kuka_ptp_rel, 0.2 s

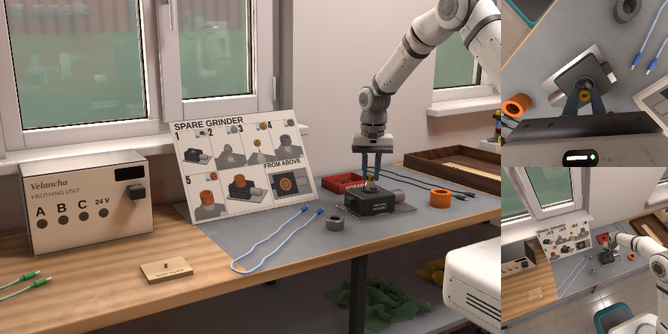R joints 4 40 93 0 46 31, 640 -38 106, 0 0 -100, 58 82 0, 22. Torso joints 487. Base. Camera -434 893 525, 86 -44 -27, -46 -89 -2

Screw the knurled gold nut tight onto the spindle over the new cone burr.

PTP_REL {A1 -0.07, A2 -0.01, A3 0.02, A4 -0.26, A5 -0.06, A6 0.57}
GRIP(10.8)
